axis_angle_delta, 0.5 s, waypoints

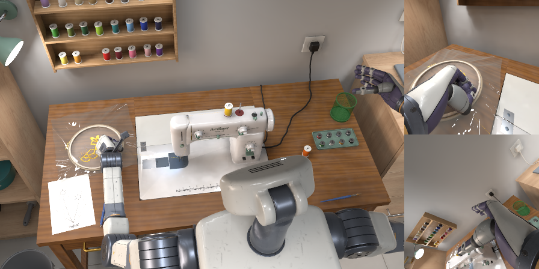R 515 -387 478, 44 89 -13, 87 -46 -18, 96, tips 15 -12 123, 21 106 124, 4 106 125, -13 107 122, -28 104 102. L 699 374 13, 48 -38 -79, -68 -73 -7, 0, tips 22 -44 80, 17 -49 125, 6 -43 74, -10 -40 67, -22 -38 60. Camera -271 192 1402, 57 -9 -82, -13 -99 1

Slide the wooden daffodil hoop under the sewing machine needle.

right position: 0.0 0.0 0.0
left position: -4.1 -7.8 0.0; rotation: -0.02 0.05 -1.00 3.2; thumb: 0.1 0.0 0.0; index: -0.1 -0.2 0.1; middle: 0.0 0.0 0.0; ring: 0.0 0.0 0.0; little: 0.0 0.0 0.0
